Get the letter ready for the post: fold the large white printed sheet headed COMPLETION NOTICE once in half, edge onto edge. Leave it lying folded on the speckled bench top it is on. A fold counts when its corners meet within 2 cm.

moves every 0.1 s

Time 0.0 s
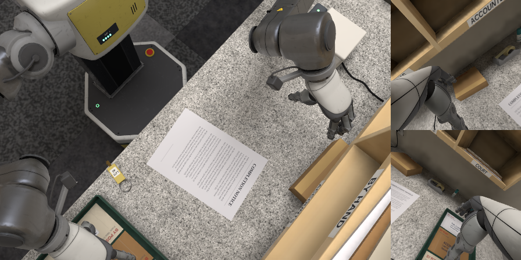C577 R447675233500600500576500435104t509490633i525612635m507613635r489613631e342649259 L559672303500600500424500565104t509510633i525388635m507387635r489387631e561655401

R499499502 L500499502
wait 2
Re502500498 Le500500499
Re501497498 L500500501e501498500
R500500501e500495499 Le501497500
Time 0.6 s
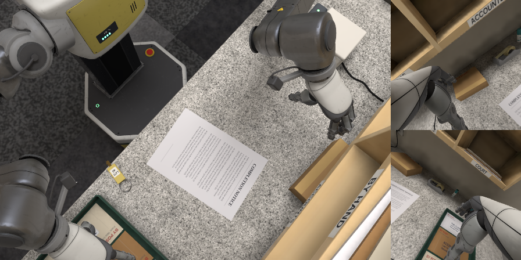C577 R447675233500600500576500435104t509490633i525612635m507613635r489613631e342648260 L559672302500600500424500565104t509510633i525388635m507387635r489387631e561654401

Re500494499 Le501497500
Re500494499 Le501497501
Re499491499 Le501495501
Re499491499 Le501496501
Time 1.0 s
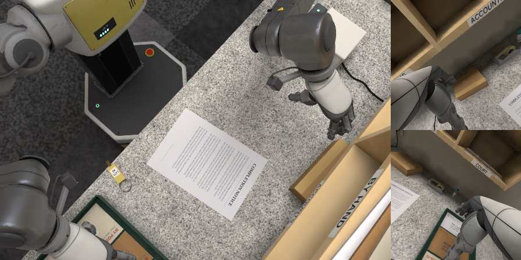C577 R447676233500600501576501435104t509490633i525612635m507613635r489613631e341644260 L559672302500600500424500565104t509510633i525388635m507387635r489387631e562652401

R499499502e499490499 Le501494501
Re499490499 Le501494501
Re499489499 L500500502e501493502
Re500491498 Le501494501
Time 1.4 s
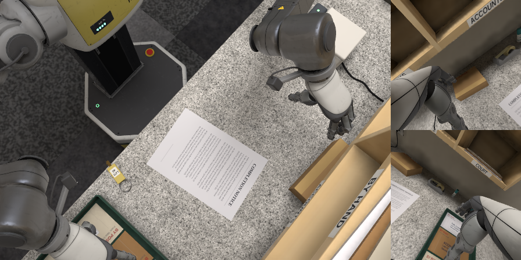C577 R447676233500600500576500435104t509490633i525612635m507613635r489613631e340638261 L559673303500600500424500565104t509510633i525388635m507387635r489387631e562649402

Re500493497 Le501493501
Re500492497 Le500492501
Re500491497 Le500492501
Re500492497 Le500492501
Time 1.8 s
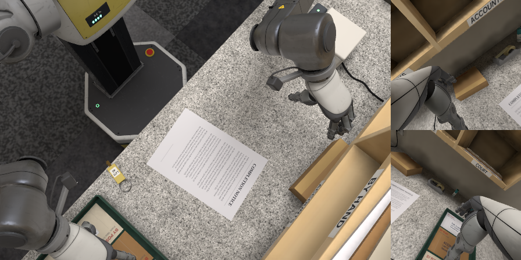C577 R447676233500600500576500435104t509490633i525612635m507613635r489613631e339632260 L559673303500600500424500565104t509510633i525388635m507387635r489387631e562646404

Re501493497 Le500492501
Re501496497 Le500493501
Re501498497 Le499494501
Re501497497 Le499493501
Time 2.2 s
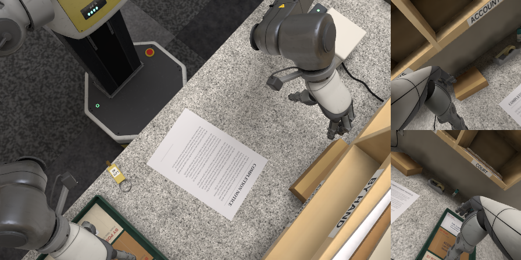C577 R447676233500600500576500435104t509490633i525612635m507613635r489613631e338629260 L559673303500600500424500565104t509510633i525388635m507387635r489387631e562642405

Re501496497 Le499491501
Re502497497 Le499491501
Re502498498 Le499491501
R499499502e502499498 Le499492501
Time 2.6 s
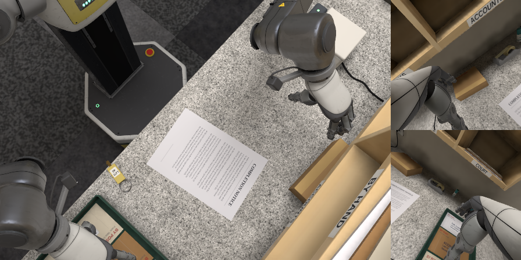C577 R447676233500600500576501435104t509490633i525612635m507613635r489613631e338626259 L559673303500600500424500565104t509510633i525388635m507387635r489387631e562638405

Re502499498 L500499502e498494500
Re502498499 Le498492500
Re502498499 Le498491500
Re502499499 Le498492500
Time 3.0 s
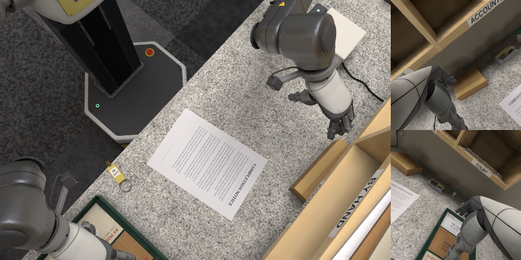C577 R447676233500600501576501435104t509490633i525612635m507613635r489613631e338624259 L559672303500600500424500565104t509510633i525388635m507387635r489387631e562635406

R500498502e502499499 Le498494500
Re502500499 Le498496499
Re502501499 Le499496499
Re502501499 L500498501e499497499
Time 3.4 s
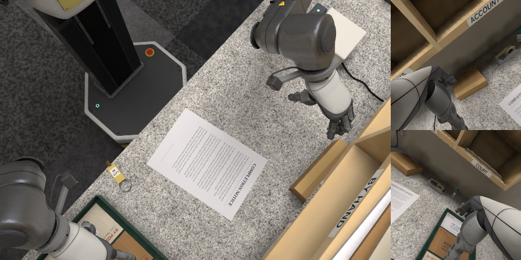C577 R447676233500600500576500435104t509490633i525612635m507613635r489613631e338623259 L559673303500600500424500565104t509510633i525388635m507387635r489387631e561632407

Le499498499
hold
hold
hold
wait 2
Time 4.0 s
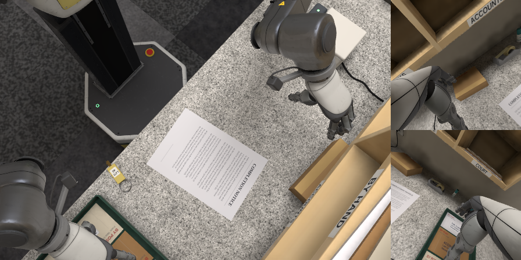C577 R447676233500600500576500435104t509490633i525612635m507613635r489613631e338622259 L559673302500600500424500565104t509510633i525388635m507387635r489387631e561632407

Ri499500500m500493500r500498500
Ri496500500m499472494r499479500
Ri493500500m499447474r499445485
Ri493500499m500447452r500439458
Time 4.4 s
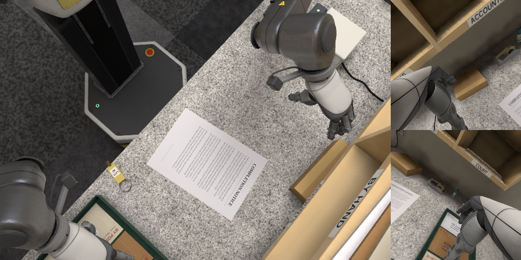C577 R447676233500600500576500435083t509490633i519611635m506566617r487569623e338622259 L559672303500600500424500565104t509510633i525388635m507387635r489387631e561632407

Rm501469459r501459445
Ri498502499m501490475r502487460
hold
Rm500500495r501500494
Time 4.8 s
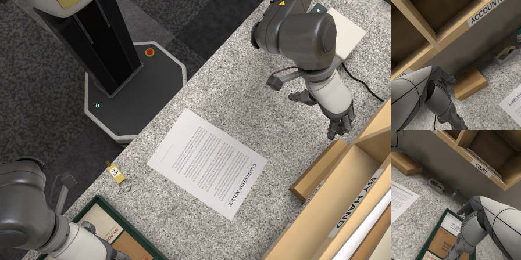C577 R447676233500600500576500435072t509490633i516609635m506547583r489543573e338622259 L559672303500600500424500565104t509510633i525388635m507387635r489387631e561632407

Rm500500498r500500498
Lt502489503i501492497m500496500r500499500
Lt507457505i502478489m500482497r499491498
Lt513422493i503466478m499467490r497476490
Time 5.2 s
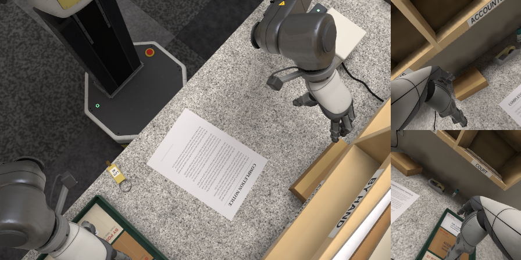C577 R447676233500600500576500435072t509490633i516609635m506547581r489543571e338622259 L559672303500600500424500565092t513482638i526372628m507374634r488380630e561632407

Lt517409472i503469476m498459480r495472485
Lt514431466i502480482r494471480
Lt508466476i501492491m499487490r496484487
Lt503488489i500496495m500493493r498490491
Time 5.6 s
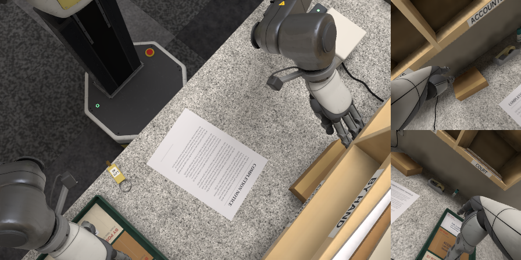C577 R447676233500600500576500435072t509490633i516609635m506547581r489543571e338622259 L559672302500600500424500565040t529400606i528349610m505339615r482348609e561632407

Lt502494493i500496496r499495495
R499500505500499499500t501504501i500499500 L499500502500501500500
R497507521500497495500t501507501i500496500 L493510500501505499500
R495515539501494491500t502509501i500494500 L487520499502510498500i501497497m500499499
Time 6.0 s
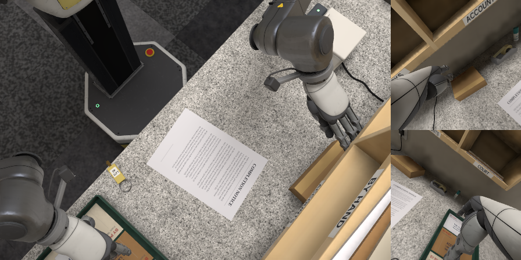C577 R447678238504600501578497437063t510496634i516602637m506547581r489543571e336623261 L558676302501600501428500569039t530395601i529345606m505335611r481343605e561632407

R494519548501493488500t502510500i500495499 L483525499503512497500i500499498
R494520550502493487500t502509500i500498498 L484524499503512497500
R495521549502492487500t502509500i500498498 L484526499503513497500i500501500
R495521549502492487500t502509500i500496499 L485527498502513497500i500501500
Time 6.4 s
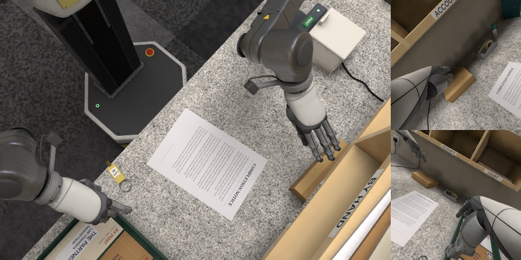C577 R445687258522597504583484446048t512508634i516597636m506547581r489543571e325635272 L551687301506600505442499581038t530395601i528348609m505334610r481343605e559637406

R495522549502493488500t502510500i500493500e479533534 L485527498503513497500i500501500e496509496
R495521549502493488500t502509500i500491500e481523532 L485525499503512498500i501496495e496507495
R495522550502492488500t502509500i500490500e482526537 L484525499503512498500e496509495
R495522549502492487500t501507500i500489500 L483526498502513497500e495511494
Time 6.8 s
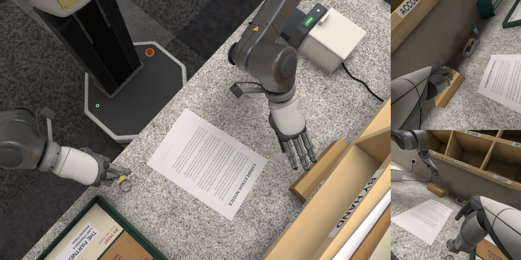C577 R443696279538592510584470454031t513520634i516586636m506547581r489543571e316648287 L545698300511599509458497590038t530395600i529348609m505334610r481343605e558641404

R495522548502492487500t500501500i500496500 L484526498502513497500
R495522549502492488500t501516497i502483497m500500497r500501498 L484526499503512498500i500501500
R495522548502492488500t500498500i500498500m500500499r500501500 L484525499503512498500i500497496
R496522548503492488500t500498500i499500500m500500501r500500501 L484526499503512497500
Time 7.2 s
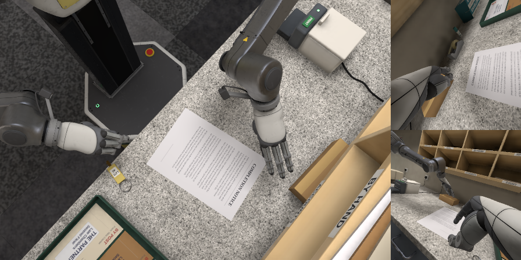C577 R442705299553583517582456462020t514525634i517576635m507547579r489544571e310661309 L538709299517598510475494597037t530395600i529349610m505334610r481343605e555646401

R496522548503492488500t499495501 L485526498502513497500
R496522548502492488500 L484526498502513498500
R495523548502492487500 L484525499503512498500i500501500
R495521545502492488500 L485523499503511497500i500497496e493505490
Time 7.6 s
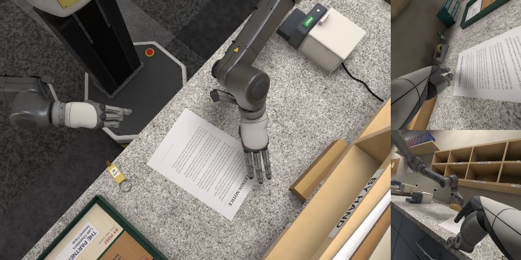C577 R440713319565572525576442470024t514523634i516578635m507547580r489544572e308667327 L532720298522597511492490599037t530395600i528350611m505334610r481343605e552650398

R497514528502495493500 L491515499501507498500
R499505510 L497504500500503500500
L500500501
hold
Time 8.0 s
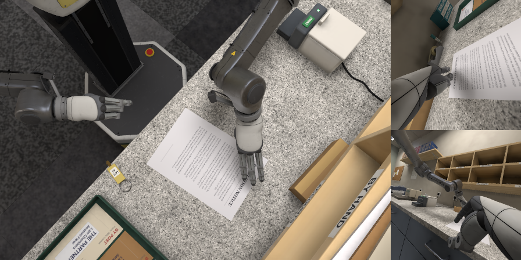C577 R440716324567569528574440471024t514523634i516578635m507547580r489544572e308668331 L530723297524597511497489599038t530395600i528348609m505334610r481343605e551651396

R500500501
hold
L500498503
R500499502 L500497503
hold
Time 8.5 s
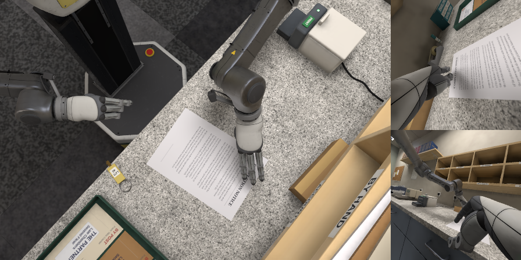C577 R440716324567569528575440471024t514523634i516578635m507547580r489544572e308668331 L530723297524597511497490599038t530395600i528348609m505334610r481343605e551651397

hold
hold
L498513502
L497525503
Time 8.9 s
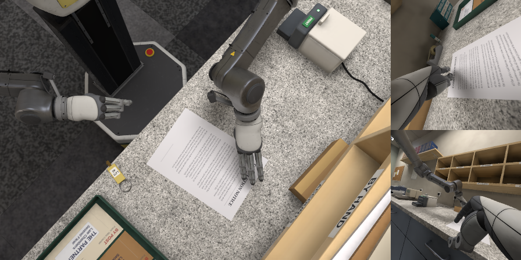C577 R440716324567569528575440471024t514523634i516578635m507547580r489544572e308668331 L530726298523597511497489599038t530395600i528348609m505334610r481343605e551652397

L497528503i500501500
L498522502i501497496
L499517502
L500512501
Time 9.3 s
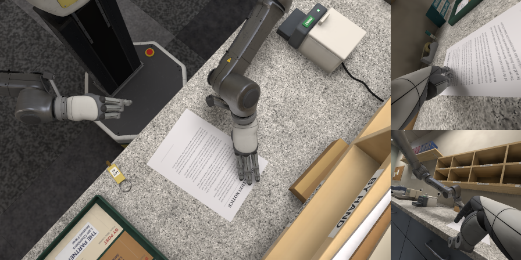C577 R440716324567569528575440471024t514523634i516578635m507547580r489544572e308668331 L529734298524597510497490599039t530395600i527346607m505334610r481343605e547658397

L500508502i502497496
L499506503i502502502
L497504506502499500500i503499498
L493503512503498500500m501502502e501500501
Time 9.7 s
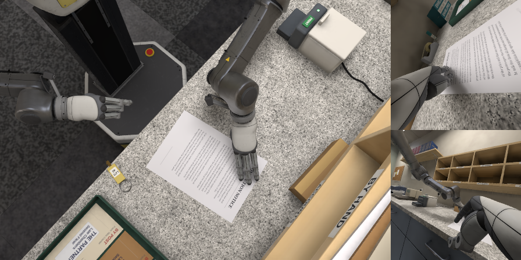C577 R440716324567569528575440471024t514523634i516578635m507547580r489544572e308668331 L528736299523597508496492600041t530395600i527344604m504333608r481343605e547660399

L490503518503497499500i504500498m501502503e501501504
L487502522503496499500i504504502m501503504
L486502525503495500500i505501498m501504504
L485502526503495500500m500505505
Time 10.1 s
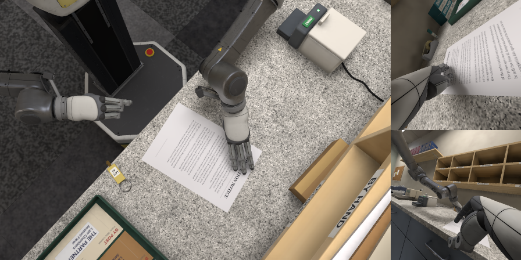C577 R440716324567569528575440471024t514523634i516578635m507547580r489544572e308668331 L523736307523597510489492599041t530395600i530345602m505332607r481343605e547663403

L484502527503495500500i503501499
L483502527503495500500i502499499m501505506
L483502527502495500500i501498499e499507511
R499502501499500499500 L484502527502495500500i500499500m502506507
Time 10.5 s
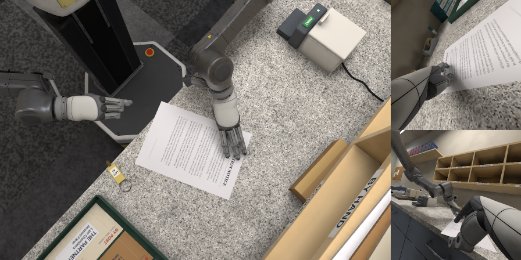C577 R440716324567569528575440471024t514523634i516578635m507547580r489544572e308668331 L516736317523597512482492598042t530395600i532343600m503332607r481343605e546667410

R498512502498500495500 L485501526503495501500i498500502m502507508
R497523503496500490500 L485501524503495501500i497502504m503507508
R497529504495500488500 L487502521503496500500m503508508
R497527504496500489500 L489502518502497500500i498503504m503508509
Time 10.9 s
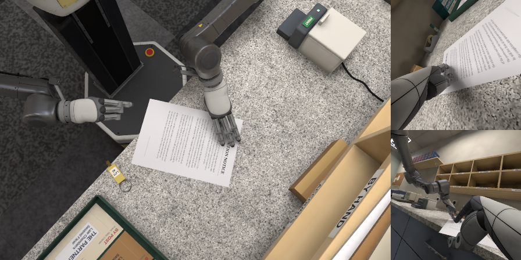C577 R439725325576561524565428475024t514523634i516578635m507547580r489544572e311673336 L511736326522597513476492597040t530395600i530343602m503334609r481343605e544671415

R498517503498500493500 L494502512503498501500
L498502506503499501500m504507508
R500501500 Li499503503
Li499503503m504507508
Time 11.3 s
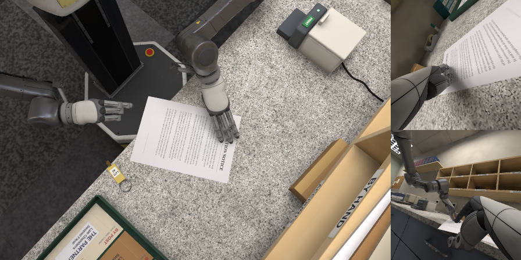C577 R439728325578557524562425476024t514523634i516578635m507547580r489544572e314676338 L509735327521597513475493596040t530395600i529344603m503334610r481343605e544672416

L499503504
L495503507i499502503m505507507
L491503511m505507507
L489503513e499501500
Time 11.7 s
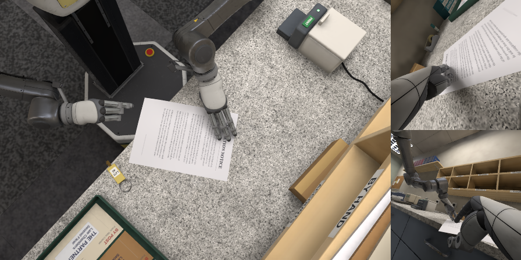C577 R439728325578558524562426476024t514523634i516578635m507547580r489544572e314676338 L507735329521597513474493596040t530395600i529344604m503334610r481343605e543673417

L489503512i499503503
L493503508m506507507
L496503505i499503503
R500499501
hold
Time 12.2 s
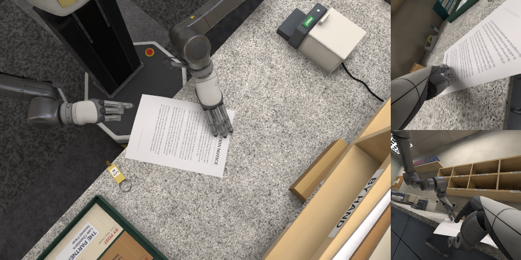C577 R439728325578558524562426476024t514523634i516578635m507547580r489544572e314676338 L505735331522597513474493596039t530395600i529345604m503335610r481343605e543674418

L499501503m507506507
R499501497499498499500 L499493503
R499502493499497499500 L501485502504502501500
R500502490499496499500 L505485500503508500500i500499500
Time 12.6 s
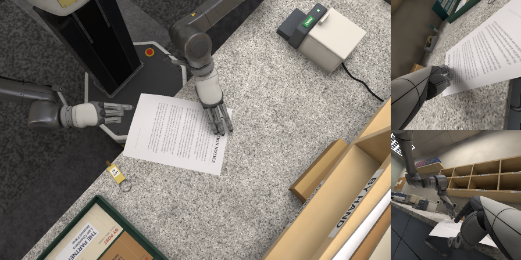C577 R439729323578557526562425478024t514523634i516578635m507547580r489544572e314676335 L505732332521597515476491597035t530395600i528347607m510340617r481343605e544672418

R500502490500496499500 L511489498503514500500i501498498m498498498
R499502491499496498500 L518494496502517500500m495495494e520471502
R499502492499496498500 L524495494502517501500i501498497m495495494
R499502491499496499500 L526496494502517501500i500497496
